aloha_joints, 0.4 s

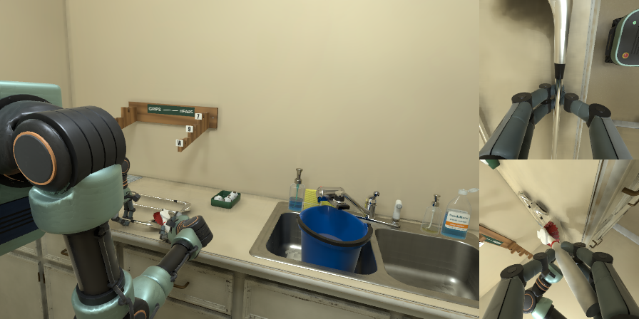R joints 5 -1 94 59 -60 151, 582 -54 64, 57 75 -33, -63 14 -76, 6, tips 0 -13 144, 12 11 146, -12 9 146. L joints 36 -9 70 -8 -98 1, 623 164 19, 14 0 -99, -99 3 -14, 0, tips 0 3 142, 12 -1 143, -12 0 144. Torso joints 795. Base. Camera -201 -551 510, 93 30 -21, 32 -95 6
[0.620, -0.160, 1.224, -0.139, -1.710, 0.021, 0.00, 0.000, 0.003, 0.142, 0.012, -0.001, 0.143, -0.012, 0.000, 0.144, 0.096, -0.025, 1.648, 1.031, -1.043, 2.628, 0.05, 0.000, -0.013, 0.144, 0.012, 0.011, 0.146, -0.012, 0.009, 0.146, 0.795, 0.000, 0.000, 0.000]

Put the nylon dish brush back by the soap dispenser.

[0.621, -0.160, 1.225, -0.138, -1.712, 0.021, 0.00, 0.000, -0.014, 0.132, 0.012, 0.012, 0.137, -0.012, 0.013, 0.137, 0.170, 0.017, 1.516, 1.102, -1.022, 2.570, 0.00, 0.000, 0.009, 0.133, 0.012, -0.012, 0.134, -0.012, -0.009, 0.137, 0.795, 0.000, 0.000, 0.000]
